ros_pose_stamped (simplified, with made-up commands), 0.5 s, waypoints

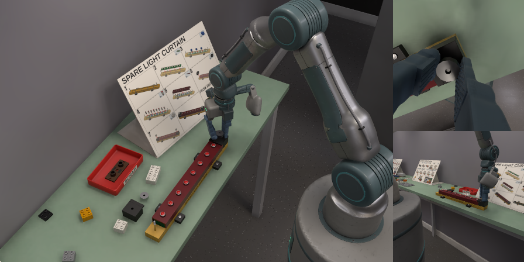R 492 -210 66, -1 -1 -100, -73 -69 1, 24. Base. Camera 75 899 1276, 30 -64 -71, -91 -42 0
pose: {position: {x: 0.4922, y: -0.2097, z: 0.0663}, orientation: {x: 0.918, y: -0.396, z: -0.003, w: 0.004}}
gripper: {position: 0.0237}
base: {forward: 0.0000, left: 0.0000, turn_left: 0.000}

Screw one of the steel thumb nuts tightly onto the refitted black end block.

pose: {position: {x: 0.4890, y: -0.1981, z: 0.0658}, orientation: {x: 0.607, y: -0.795, z: 0.003, w: 0.002}}
gripper: {position: 0.0000}
base: {forward: 0.0000, left: -0.0001, turn_left: 0.000}
